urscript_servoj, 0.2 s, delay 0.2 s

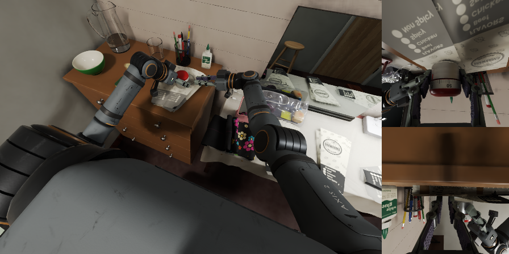R joints 54 -20 23 61 -69 -95, 610 203 38, 0 94 -34, -100 0 0, 14. L joints 4 36 118 42 -74 -2, 553 267 63, 63 -23 -74, 34 94 0, 61. Torso joints 628. Camera 114 28 543, 43 19 -88, 40 -92 0
servoj([0.9440, -0.3435, 0.3986, 1.0666, -1.2040, -1.6578]) # right
rq_move(222) # right
servoj([0.0699, 0.6261, 2.0614, 0.7313, -1.2958, -0.0340]) # left
rq_move(109) # left
set_torso([0.628])

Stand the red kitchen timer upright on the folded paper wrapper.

servoj([0.8968, -0.3219, 0.5816, 1.0266, -1.2956, -1.5465]) # right
servoj([0.0690, 0.6278, 2.0640, 0.7317, -1.2956, -0.0319]) # left
rq_move(132) # left
